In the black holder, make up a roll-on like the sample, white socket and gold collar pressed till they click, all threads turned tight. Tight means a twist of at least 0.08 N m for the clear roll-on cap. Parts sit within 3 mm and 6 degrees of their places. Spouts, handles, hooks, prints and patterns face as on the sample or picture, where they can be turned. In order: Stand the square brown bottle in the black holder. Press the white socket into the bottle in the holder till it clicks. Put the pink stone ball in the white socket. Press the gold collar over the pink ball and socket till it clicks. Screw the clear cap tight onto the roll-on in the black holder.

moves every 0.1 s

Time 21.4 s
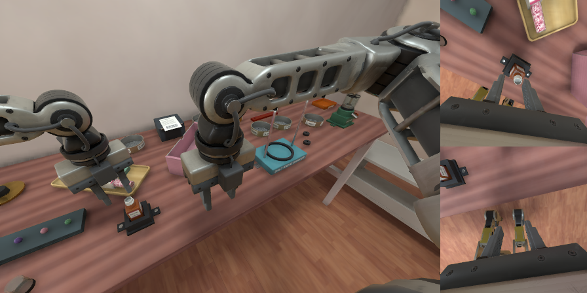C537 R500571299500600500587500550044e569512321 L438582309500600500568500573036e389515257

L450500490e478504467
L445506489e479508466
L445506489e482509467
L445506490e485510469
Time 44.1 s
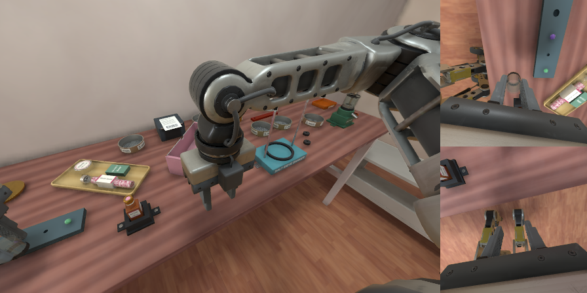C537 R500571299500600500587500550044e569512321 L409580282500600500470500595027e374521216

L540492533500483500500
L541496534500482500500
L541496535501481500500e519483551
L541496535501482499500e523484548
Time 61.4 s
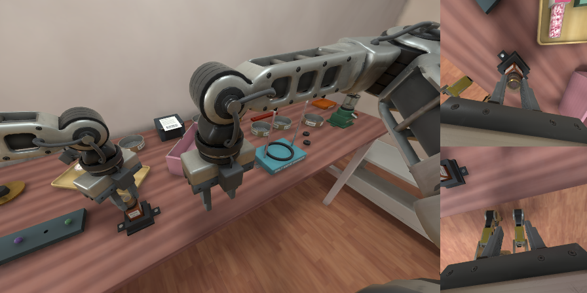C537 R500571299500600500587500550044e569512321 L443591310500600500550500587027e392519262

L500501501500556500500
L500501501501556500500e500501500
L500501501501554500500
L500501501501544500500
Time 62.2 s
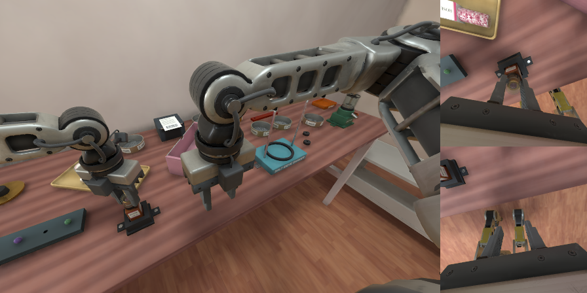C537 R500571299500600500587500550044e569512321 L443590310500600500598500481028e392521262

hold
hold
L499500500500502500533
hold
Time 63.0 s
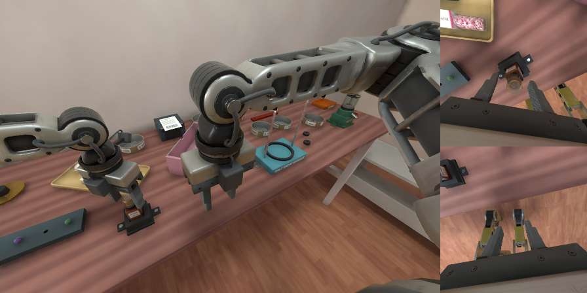C537 R500571299500600500587500550044e569512321 L443590310500600500597500475060e391522261

L501488500
L500477499
L500469496e499483494
L500466488e496481489
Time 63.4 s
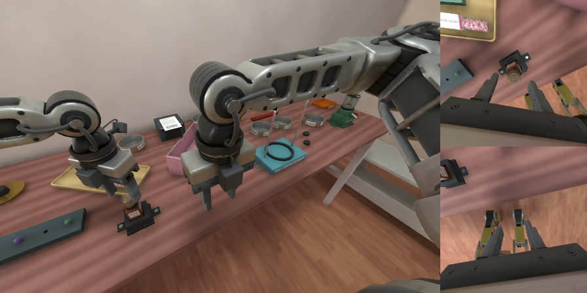C537 R500571299500600500587500550044e569512321 L443582310500600500597500475060e391517260

L501467478e493482484
L501470472
L501475472
L501483478
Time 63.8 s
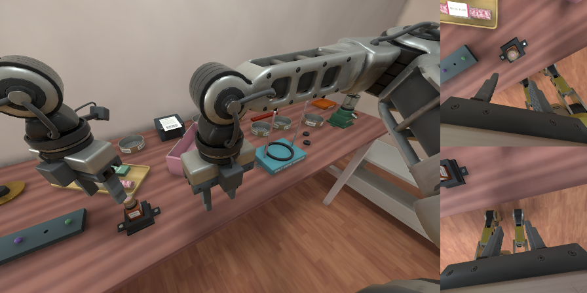C537 R500571299500600500587500550044e569512321 L443570301500600501597500475060e388511253

L500489486
L500495494
hold
hold
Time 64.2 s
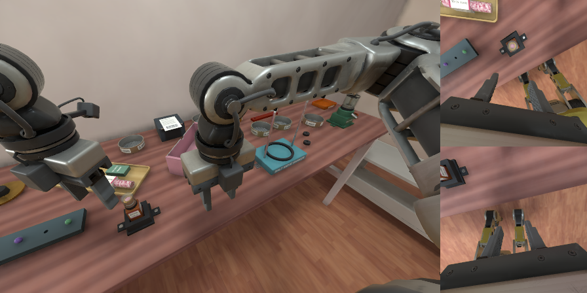C537 R500571299500600500587500550044e569512321 L444566295500600500597500475060e387510250

hold
hold
hold
hold
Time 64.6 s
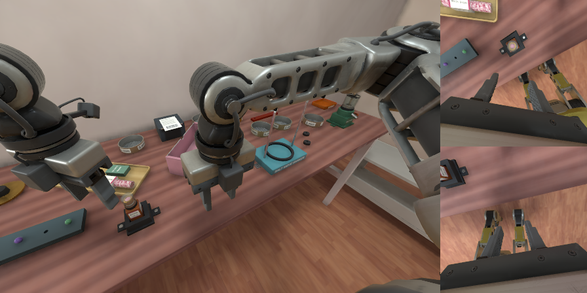C537 R500571299500600500587500550044e569512321 L444566295500600500597500475060e387510250

hold
hold
hold
hold
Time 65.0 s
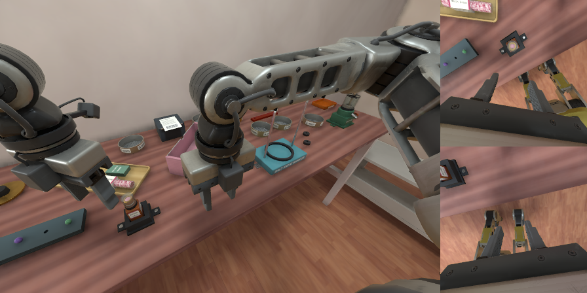C537 R500571299500600500587500550044e569512321 L444566296500600500597500475060e387510250

done
